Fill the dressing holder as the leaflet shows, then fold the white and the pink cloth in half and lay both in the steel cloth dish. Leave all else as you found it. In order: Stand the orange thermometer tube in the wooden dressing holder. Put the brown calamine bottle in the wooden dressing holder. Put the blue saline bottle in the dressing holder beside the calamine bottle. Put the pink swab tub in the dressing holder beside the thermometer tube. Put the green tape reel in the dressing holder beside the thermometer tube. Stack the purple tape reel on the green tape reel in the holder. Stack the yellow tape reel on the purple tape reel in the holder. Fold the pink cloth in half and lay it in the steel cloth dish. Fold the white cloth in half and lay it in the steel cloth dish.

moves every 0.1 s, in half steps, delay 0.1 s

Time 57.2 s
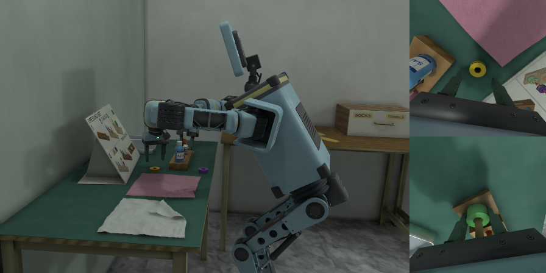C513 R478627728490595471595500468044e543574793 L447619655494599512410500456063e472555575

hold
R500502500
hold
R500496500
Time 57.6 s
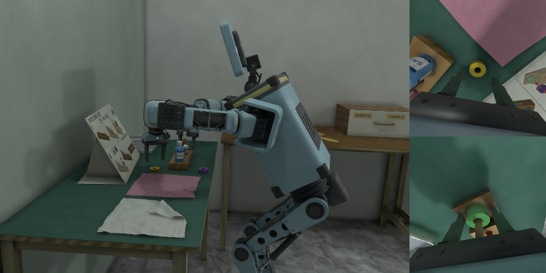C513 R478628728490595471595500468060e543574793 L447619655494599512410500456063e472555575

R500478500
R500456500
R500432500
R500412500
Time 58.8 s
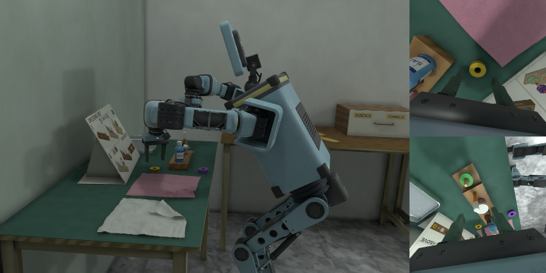C513 R482589716490595471595500468060e538555790 L447619655494599512410500456063e472555576

R531542410
R531544410
R531544410
R530544411499500502503e458506452
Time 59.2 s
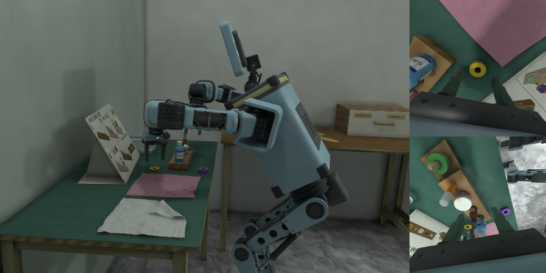C513 R489598697490595471595500468060e530557782 L447619655494599512410500456063e472555575

R530542411
R531542412
R531544412
R530542411
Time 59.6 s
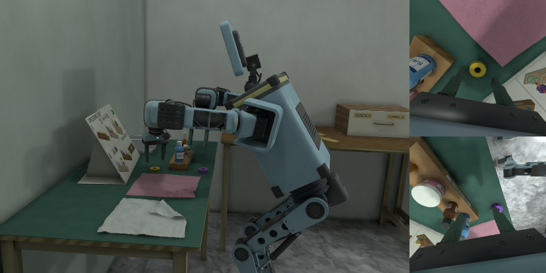C513 R495607679490595471595500467063e520560770 L447619655494599512410500456063e472555575

R529540416
R526536423e470512428
R521528442e479508446
R515518461e487506462
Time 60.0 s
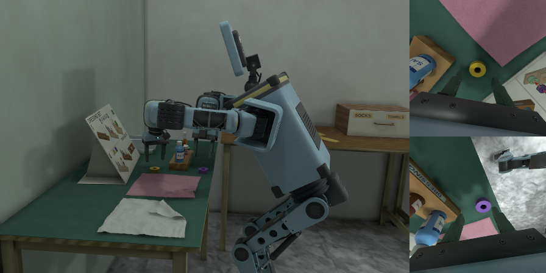C513 R502616659490595471595500467063e512563754 L447619655494599512410500456063e472555575

R506508480
hold
R500502500
hold
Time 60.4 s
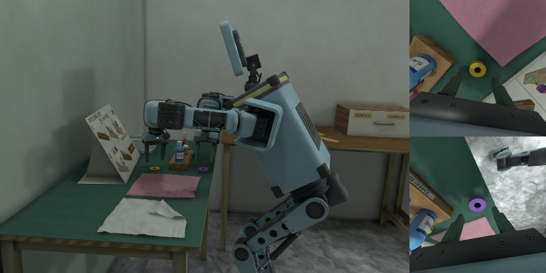C513 R503618655490595471594500467063e510564749 L447619655494599512410500456063e472555575

hold
hold
R500514500
R499528497
R499542494
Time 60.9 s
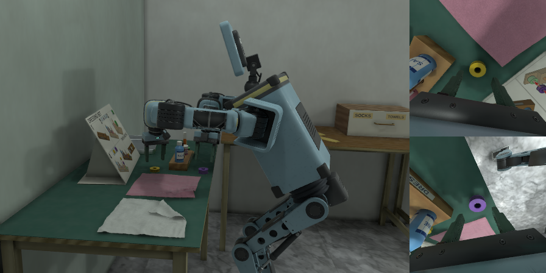C513 R503619655490595471595500467063e510565749 L447619655494599512410500456063e472555575

R498546492
R497540493
R499528494500498500500
R499514497
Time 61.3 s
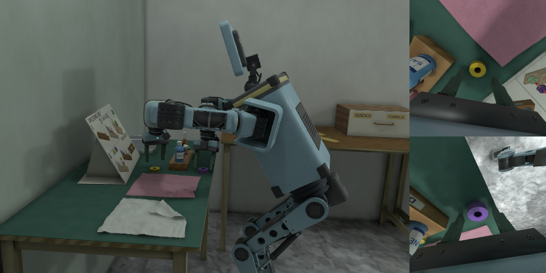C513 R503628654490595471594500467063e510571747 L447619655494599512410500456063e472555575

R500504500
hold
R500500500500500500475
hold
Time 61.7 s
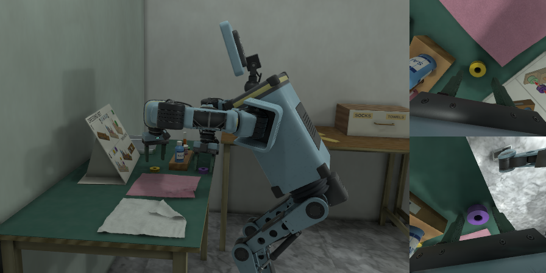C513 R503630654490595471595500468063e510572747 L447619655494599512410500456063e472555575

hold
hold
hold
hold
R501478503500502500492
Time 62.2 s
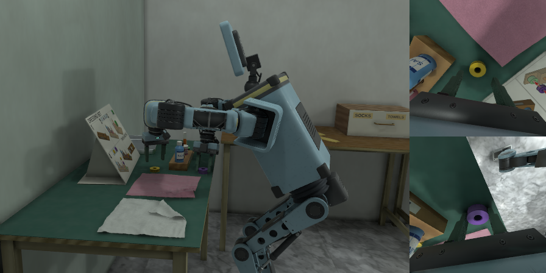C513 R502630654490595471595500468044e510572747 L447619655494599512410500456063e472555575

R496456512
R487442537500504500500e509460536
R478438563498506499500
R474440579500508500500
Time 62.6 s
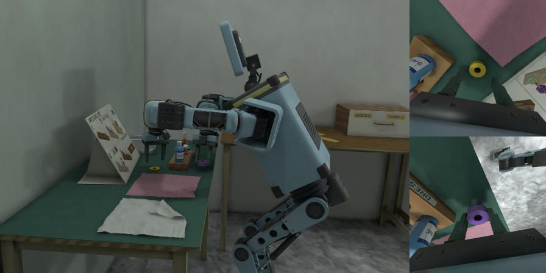C513 R501620659489595471594500466044e511567751 L447619655494599512410500455063e472555575

R471444587501508498500
R471448592501510498500
R471448592500510500500
R469448590500510500500e546474563
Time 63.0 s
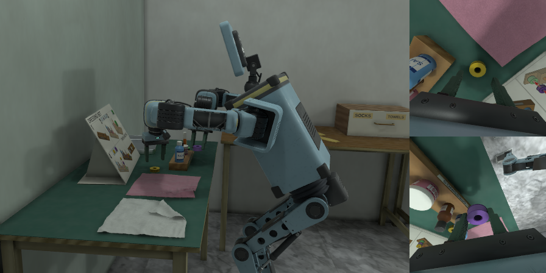C513 R494608679488595472591500459044e518561767 L447619655494599512410500456063e472555575

R469448590500508500500e548476560
R469448590500508500500e547480552
R471448592501510498500e546480546
R471446592502510501500
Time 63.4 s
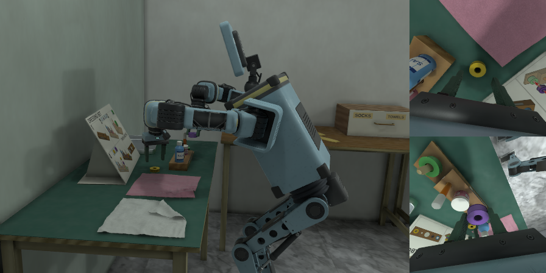C513 R488597699486595472589499454044e529556781 L447619655494599512410500456063e472555575

R471448592502510501500
R470452593500510500500
R469464590500510500500
R476510573500508500500
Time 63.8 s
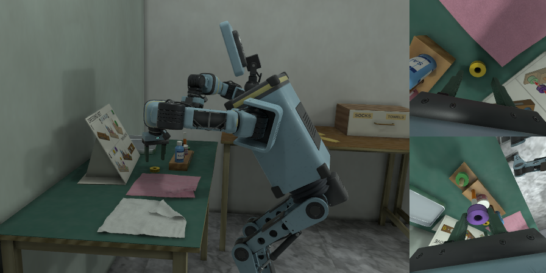C513 R482586719484595473585500447044e539553789 L447619655494599512410500456063e472555575

R484558552e524526521
R491588528503502499500
R497592508502502501500
R501574498
